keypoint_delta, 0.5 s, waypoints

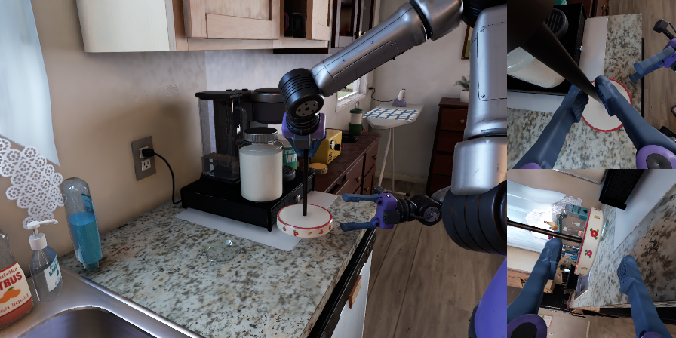R 242 416 811, -100 0 -4, 0 100 0, 70. L 120 228 771, 17 71 69, 97 0 -24, 11. Camera 496, -1 34 94, 100 2 0

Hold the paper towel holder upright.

R500500500 L503498503496500500517500496
